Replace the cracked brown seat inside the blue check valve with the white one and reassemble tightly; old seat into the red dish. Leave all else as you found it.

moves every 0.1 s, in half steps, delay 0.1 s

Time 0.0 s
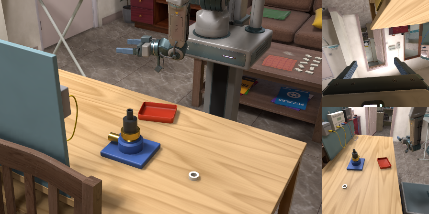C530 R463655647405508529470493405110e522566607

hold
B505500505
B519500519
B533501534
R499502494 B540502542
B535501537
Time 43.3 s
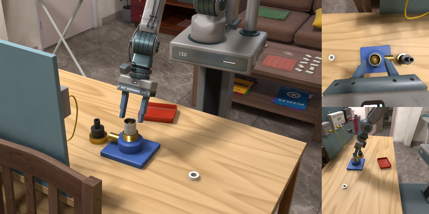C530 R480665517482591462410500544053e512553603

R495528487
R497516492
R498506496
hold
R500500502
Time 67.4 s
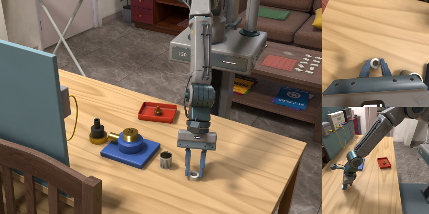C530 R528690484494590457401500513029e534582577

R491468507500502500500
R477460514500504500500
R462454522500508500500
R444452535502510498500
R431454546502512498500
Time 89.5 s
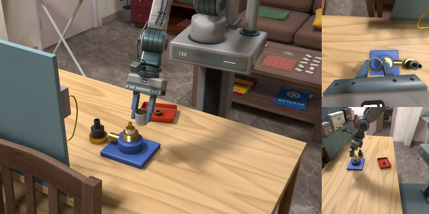C530 R486658510484591461408500538037e515553601

R470510519500506500500
R481510512
R491506505500502502500
hold
R500500500
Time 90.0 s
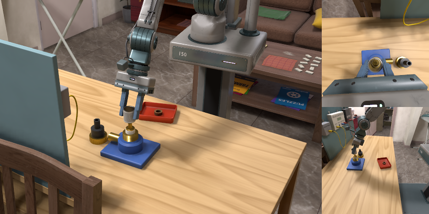C530 R479660514482590462410500543037e512553603

hold
hold
hold
hold
R500504500
R500508500
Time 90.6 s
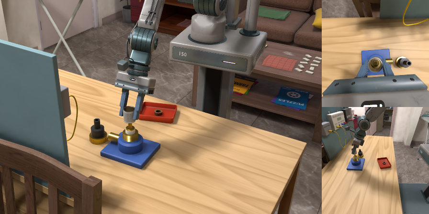C530 R479660514481590462410500543037e513553602

R500516500
R500524500
R500530500
R500530500
R500528500
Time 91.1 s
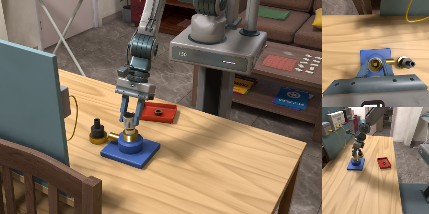C530 R479666514481590462410500543037e512555600

R500522500
R500518502
R500512500
hold
hold
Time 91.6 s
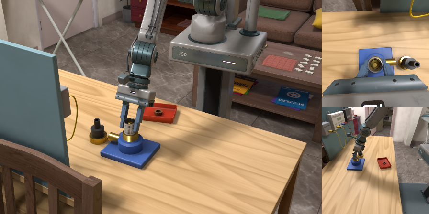C530 R479670514481590461410500543037e512558598

hold
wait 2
R500502500500500498516
hold
R500500500500500500500
hold
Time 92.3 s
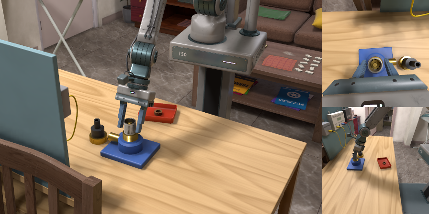C530 R479671514482591462410501543053e511559598

R500496500
R500490500
R500480502
R502470504
R502458504
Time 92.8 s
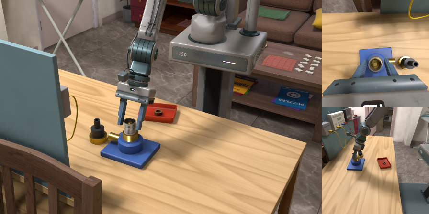C530 R479668514482590461410500543053e512557599

R502444504
R499440508
R497444512
R488460519502504500503
R475482528502506500500
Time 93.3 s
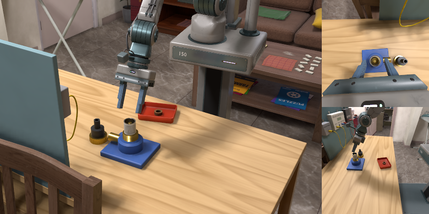C530 R479653517481590462410500544053e513549605

R462506537500510498500
R447530547500512498500
R440546555500514500503
R438554558500514500500
R443552553500514500500
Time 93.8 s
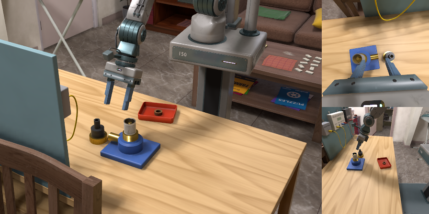C530 R466659528478591464415500553059e509548609

R450544543500512500500
R465532533500508500500
R476520522500506500500
R487512513
R495506506
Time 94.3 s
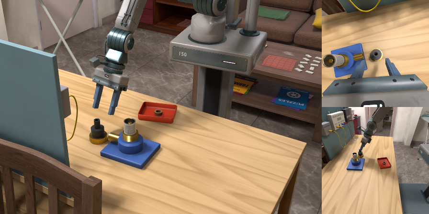C530 R455668538475591466420501560059e503552610

hold
hold
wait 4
R498506496
R497514494
R493526489
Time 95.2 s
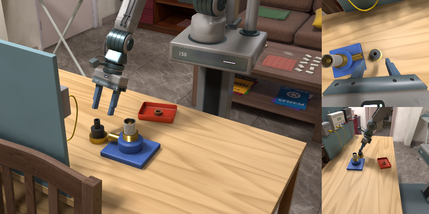C530 R455669538475591466420501560059e502553610

R491536485
R488544483
R488548481
R488544483
R489536487
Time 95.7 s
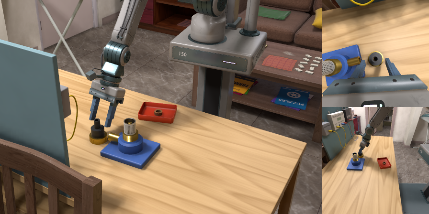C530 R453679534475591466420501560059e499562604

R493526491
R496516496
R498506498
hold
R500500500
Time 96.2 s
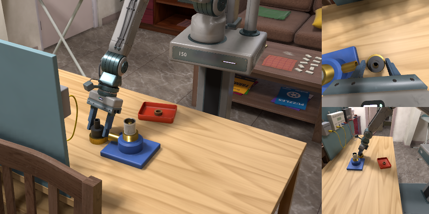C530 R451686531475591466420501560059e497568602

R500500500502500500480
hold
hold
R500500500
R500500500498500500494
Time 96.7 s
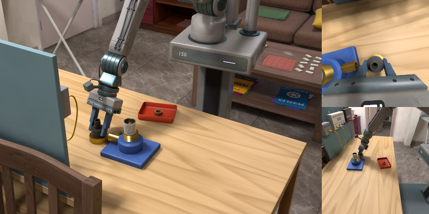C530 R451686531475591467420500560043e498568601

hold
hold
hold
R500494500
R500486500
R500474500
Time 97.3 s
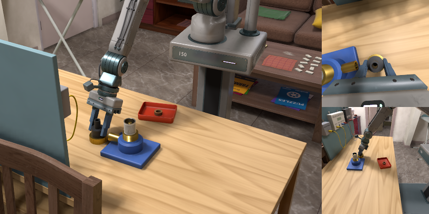C530 R451685531475591466420501560043e498567602

R500462500
R500448500
R500436500
R504428496
R511426493502498500500
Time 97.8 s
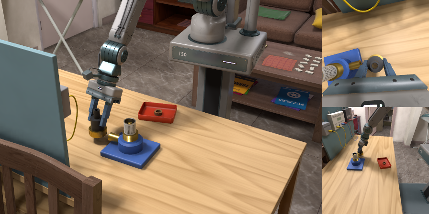C530 R451674531475591466420501560043e499560606

R523426486502494500500e518462522
R534426479500492500500e520462522
R545426474500492500500e527464517
R554428465500490500500
R558442461500488500500
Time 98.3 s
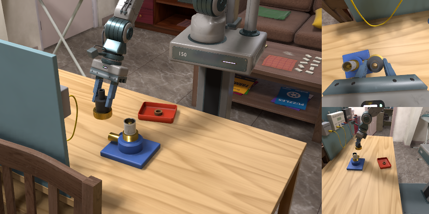C530 R458654527477591466417500556043e505550611

R560460464498488500500
R556482465498488500500
R551500469500490500500
R543518474500492500500
R532526481500494500500
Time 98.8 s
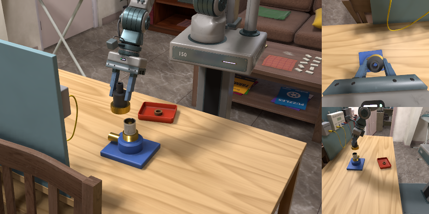C530 R473646518481591463412500547043e512547609

R521522488500494500500
R513514493
R506506497
hold
hold
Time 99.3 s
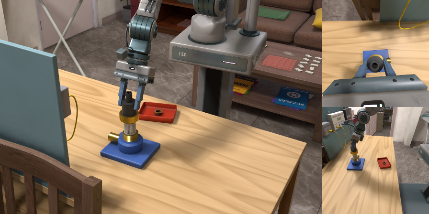C530 R479651514482591463410500543043e513549606

hold
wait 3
R500502500
R502506500
R502514500
R502520502
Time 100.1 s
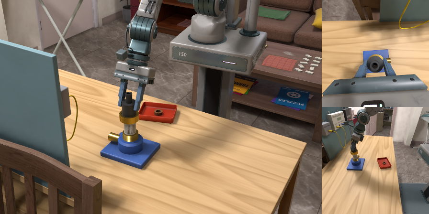C530 R479652514482591463410500543043e513549606

R500522502
R500520502
R500514500
R500508500
R500504500
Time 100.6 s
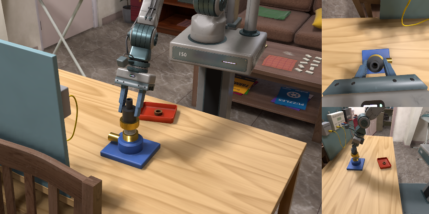C530 R479657515482591463410500543043e512552604

hold
hold
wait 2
R502504500
R502510500
R500522502
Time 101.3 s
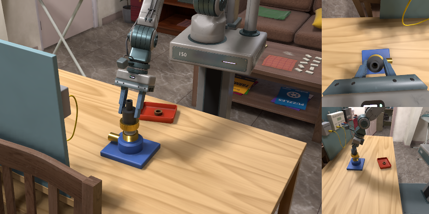C530 R479658514482591463410500543043e512552603

R500528502
R500528500
R502522500
R500516502
R500508500
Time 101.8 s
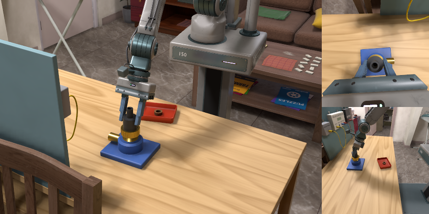C530 R479665514482591463410500543043e512556601

R500504500
R500502500
hold
hold
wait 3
R500502500500500500527
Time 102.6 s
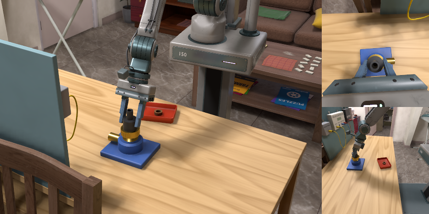C530 R479666514482591462410500543043e512556600

hold
R500500500
hold
R500498500502498500500
R500502500506498499500
R500508500513496495500
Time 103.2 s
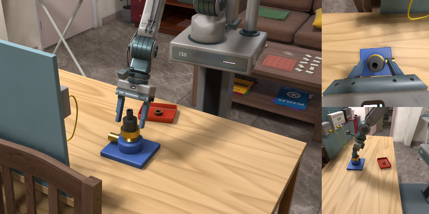C530 R479666515482591463410500543070e512556600

R502512502521492492500
R502514502527490491500
R502516502531490489500
R502516502531488487500
R500516502529488487500
